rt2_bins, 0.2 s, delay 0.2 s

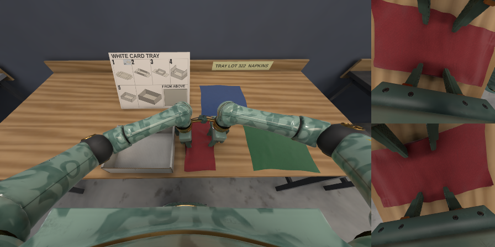R 434 -122 21, 1 18 -98, 100 -1 1, 50. L 427 -16 21, 0 -17 -99, -100 0 0, 50. Base. Head 0 54. Camera 137 0 570, 58 0 -81, 0 -100 0

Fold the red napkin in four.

0 127 128 126 128 128 128 139 128 129 126 128 128 128 139 128 128 128 128 128
